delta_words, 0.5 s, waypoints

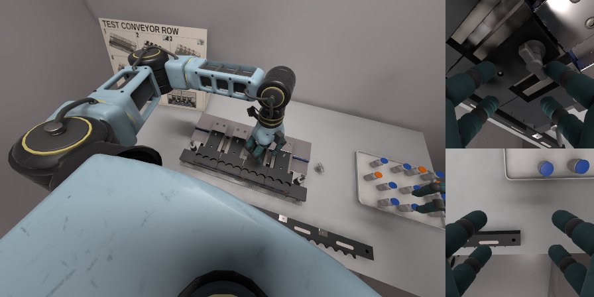R 484 354 28, 0 100 0, 94 0 -34, 56, tips 19 -36 131, 19 36 131, -19 36 131, -19 -36 131. L 131 436 199, 10 97 -21, 88 1 47, 43, tips 19 31 131, 19 -29 131, -19 -28 131, -19 28 131. Base. Camera 549, 0 90 44, 100 0 0

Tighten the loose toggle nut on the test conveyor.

R right 0 tipaway 0 open 1t500500500i500501500m500500500r500499500 L right 11 down 5 away 12 tipaway 12 ccw 10 tipleft 7 close 1t499498499i500500500m500500500r500500500 B500500500
